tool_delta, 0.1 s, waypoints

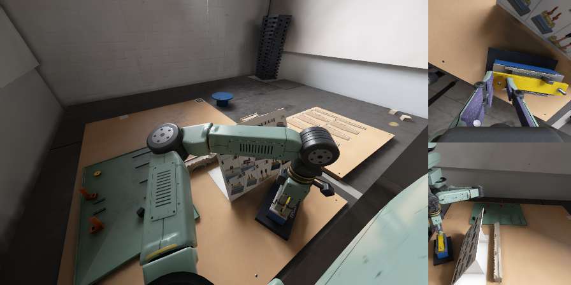R 227 453 253, 0 100 1, 45 -1 89, 24. Base. Camera 577, 0 62 79, 100 0 0

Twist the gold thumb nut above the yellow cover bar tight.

R501500500500500557489 B500500500
